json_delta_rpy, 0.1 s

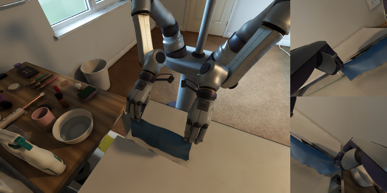R 672 -30 887, 40 3 -92, 91 7 40, 0, tips 17 42 137, 23 56 138, 5 53 138, -12 52 134. L 654 173 886, 40 6 -91, -90 -13 -41, 0, tips 18 -41 137, 23 -55 138, 6 -53 138, -12 -53 134. Camera 924 191 1358, -56 -40 -73, -54 84 -5

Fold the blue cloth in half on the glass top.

{"right": {"position": {"x": 1.3, "y": 0.2, "z": 0.7}, "rotation": {"roll": 0.0, "pitch": -0.2, "yaw": 0.0}}, "left": {"position": {"x": 1.1, "y": 0.2, "z": 0.9}}}
